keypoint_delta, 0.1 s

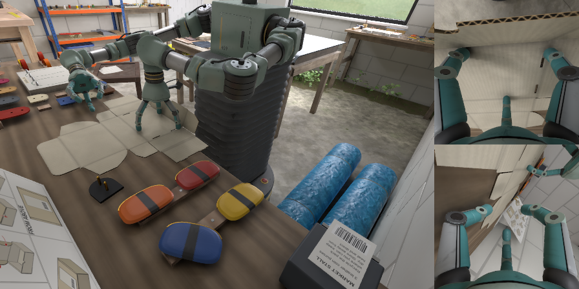R -441 390 762, 53 34 -78, 19 -94 -28, 57, tips 0 -36 147, 31 19 147, -32 18 147. L -184 426 708, 0 100 0, 94 0 -33, 135, tips 0 76 147, 66 -38 147, -65 -38 147. Base. Camera 1242, 4 59 81, 100 -6 0

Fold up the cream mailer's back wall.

R500500500499504501501496499t500500500i500500500m500500500 L509506509491505485482494487t500499501m500500500 B500500500
